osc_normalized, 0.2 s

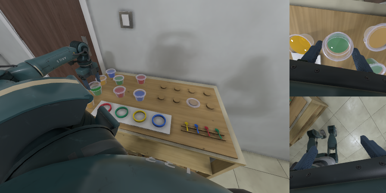R 281 -265 337, 0 0 -100, 0 -100 0, 110. L 230 645 86, -1 1 -100, 92 39 -1, 76. Base. Head 45 43. Camera 88 59 462, 52 52 -68, 71 -71 0

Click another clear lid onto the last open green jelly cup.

[0.000, 0.000, 0.000, 0.000, 0.000, 0.000, -1.00, 0.009, -0.006, -0.086, 0.000, 0.000, 0.000, -0.34, 0.000, 0.000, 0.000, 0.000, 0.000]
